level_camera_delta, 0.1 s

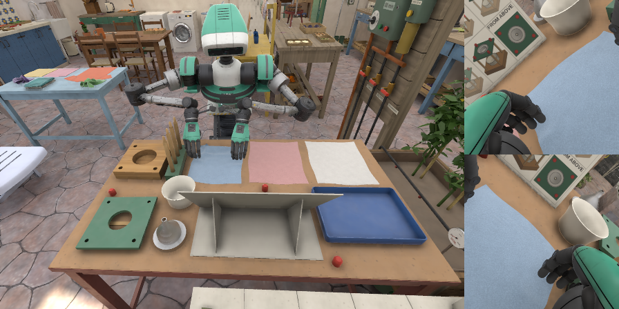R -182 640 818, 2 100 0, 5 0 -100, 64, tips 15 7 124, 21 86 125, 4 86 125, -12 87 122, -27 86 110. L -2 640 799, -3 100 1, 20 0 98, 65, tips 16 -6 124, 21 -86 126, 4 -87 125, -12 -86 122, -28 -89 109. Base. Camera 696, -2 63 77, 100 3 0

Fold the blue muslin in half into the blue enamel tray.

R500503500500501500501t500500500i500501500m500500500r500500500l499503499 L500503501500500500499t500500500i500500500m500500500r500500500l500500500
